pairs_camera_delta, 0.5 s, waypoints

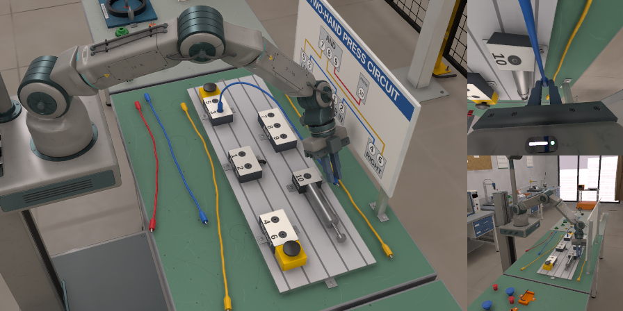R 260 54 1423, 27 91 31, 85 -38 36, 14. Camera 1928, 0 -70 -72

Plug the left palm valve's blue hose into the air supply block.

position x=-39 y=-26 z=-49 rotation rx=+14.1 ry=+6.5 rz=+15.5 grip=-14
